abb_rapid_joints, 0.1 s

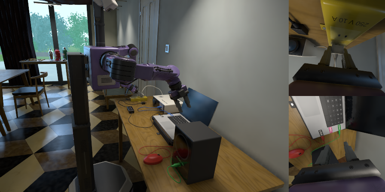R joints 73 104 98 132 40 81 -71, 414 -453 235, 38 -23 -90, 91 -8 40, 45. L joints 104 -4 -20 113 -42 78 -3, 499 338 62, 79 -8 -61, 13 99 3, 35. Torso joints 827. Base. Camera -166 -1139 585, 41 86 -31, 91 -42 3
T_ROB_R: MoveAbsJ [72.9,104.4,97.8,131.8,40.2,80.8,-71.1], vmax, fine, tool0;
T_ROB_R: g_MoveTo 45.0;
T_ROB_L: MoveAbsJ [103.7,-3.6,-20.4,113.2,-42.1,77.7,-3.4], vmax, fine, tool0;
T_ROB_L: g_MoveTo 34.8;
Set_torso [826.7];
Set_base [0.0,0.0,0.0];

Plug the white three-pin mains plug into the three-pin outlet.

T_ROB_R: MoveAbsJ [72.8,104.4,97.7,131.8,40.2,80.7,-71.0], vmax, fine, tool0;
T_ROB_L: MoveAbsJ [103.2,-3.6,-20.4,112.7,-41.8,77.0,-3.3], vmax, fine, tool0;
T_ROB_L: g_MoveTo 24.9;
